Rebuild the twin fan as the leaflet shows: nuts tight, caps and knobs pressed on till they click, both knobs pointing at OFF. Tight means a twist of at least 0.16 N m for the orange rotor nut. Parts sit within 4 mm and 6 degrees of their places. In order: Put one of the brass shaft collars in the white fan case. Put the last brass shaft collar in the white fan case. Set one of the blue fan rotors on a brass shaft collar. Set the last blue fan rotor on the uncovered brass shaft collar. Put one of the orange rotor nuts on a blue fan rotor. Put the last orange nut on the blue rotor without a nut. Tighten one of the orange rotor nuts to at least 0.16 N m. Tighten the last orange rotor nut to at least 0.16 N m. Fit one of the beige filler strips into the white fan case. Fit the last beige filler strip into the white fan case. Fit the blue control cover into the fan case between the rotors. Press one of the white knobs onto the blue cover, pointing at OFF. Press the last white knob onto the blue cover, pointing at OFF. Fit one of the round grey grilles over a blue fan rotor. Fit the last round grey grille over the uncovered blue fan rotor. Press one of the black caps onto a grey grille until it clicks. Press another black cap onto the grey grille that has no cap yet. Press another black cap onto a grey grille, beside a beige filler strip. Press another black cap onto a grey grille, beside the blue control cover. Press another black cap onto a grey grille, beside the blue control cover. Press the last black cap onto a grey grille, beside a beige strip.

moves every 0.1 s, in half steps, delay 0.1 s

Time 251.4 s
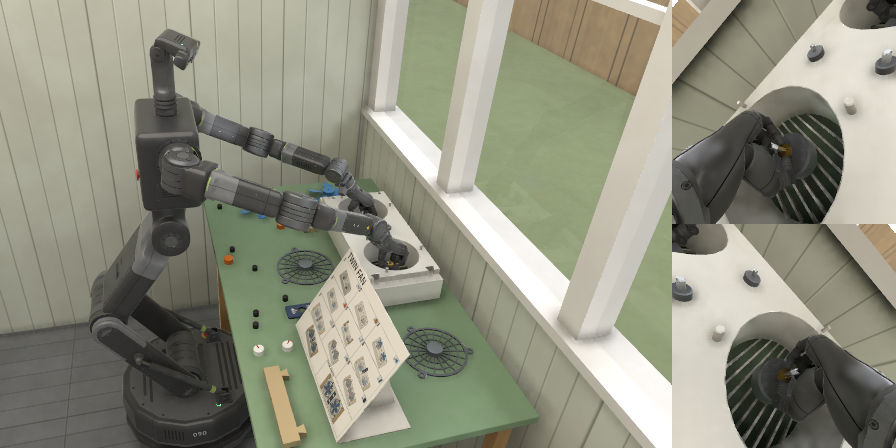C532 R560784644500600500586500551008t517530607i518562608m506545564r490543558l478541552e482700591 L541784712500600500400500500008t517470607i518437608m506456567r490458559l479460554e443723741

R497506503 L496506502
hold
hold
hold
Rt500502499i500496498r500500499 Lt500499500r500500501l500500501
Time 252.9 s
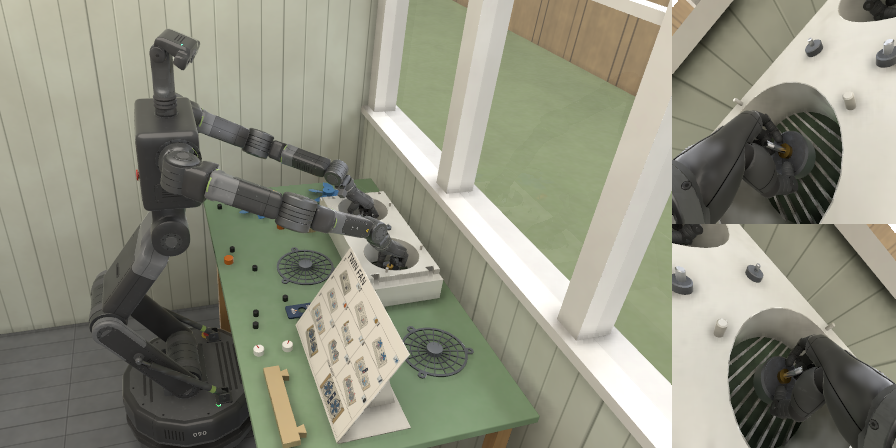C532 R560785644500600500586500551019t516522607i517571608m506543568r490541561l478540555e482702592 L541785712500600500400500500020t516478607i517429607m506456571r490460562l479461556e443724741

R496474502m500501507r500500502l500500502 L498478501t501499499r500500502
R496450502m500502506 L496460502r500500502l500500501
R497426503m500503505r500499501 L496442502r500500502l500500501
R489410505498498501500r500499501l501499501 L496420502l500500501e507468523
R477404507498494501500m500501498r500500501e497440471 L497406499e511460521
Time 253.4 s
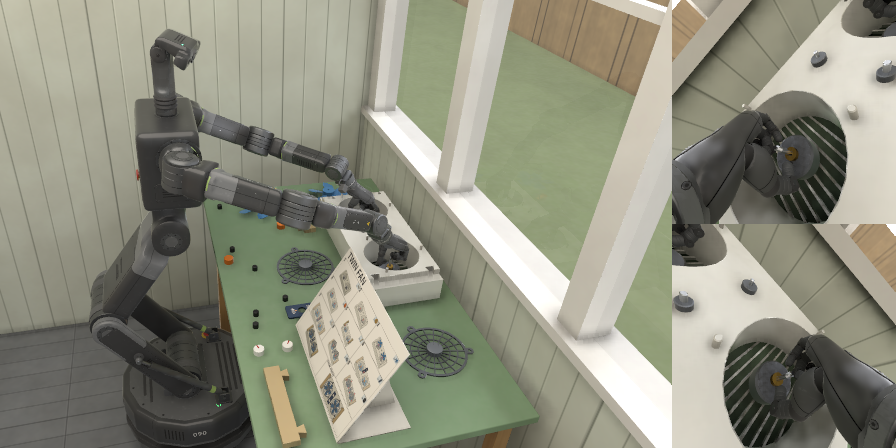C532 R560777644500600500586500551020t517522606i517571608m506544578r490541564l478541558e482696589 L541779713500600500400500499020t517478606i517429608m506456574r490460565l479462558e443722743

R457412516500486500500m500499495r500500501e492442464 L498404501l500499501e510458520
R437428524500480500500l500499501 L496414502
R413454534501472502500 L496430502
R395470544501466502500 L496446502
R384482549500462500500 L498468501
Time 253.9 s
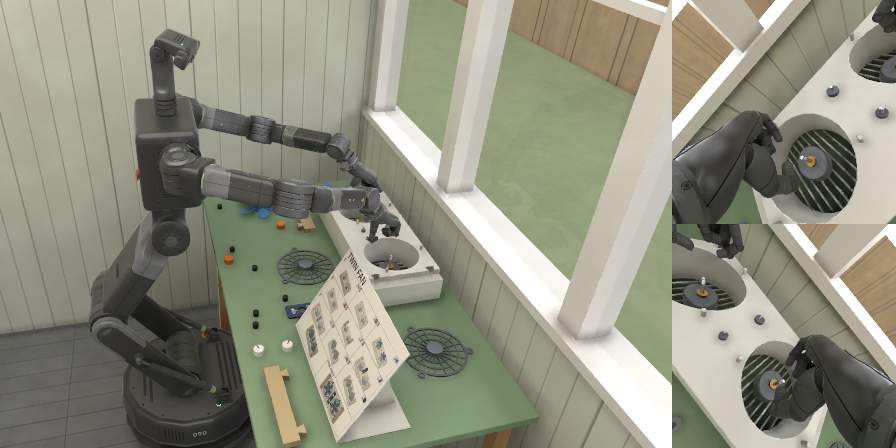C532 R551760648501600500580500559020t517522606i517571608m506544575r490540566l479539559e479684579 L541760712501600500400501499020t517477606i517429608m506456574r490460566l478461560e445713748

R381484552500462500500e492484480
R378488551499460503500e490484487
R380486550499460503500e494484492
R378488551501460502500
R382488549500462500500
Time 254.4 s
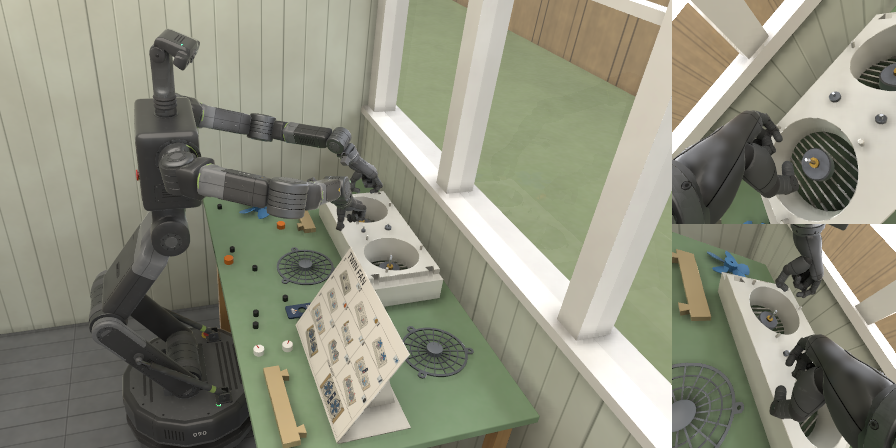C532 R519755661500600500554500584020t517522606i517571608m506543574r490540566l478539560e476680573 L541754712500600500400500500020t517477606i517429608m506456574r490460566l478461560e446712749

R395492544500466500500
R408496539500470500500
R428500530501476502500
R450502521499484503500e507494517
R472502512501492502500
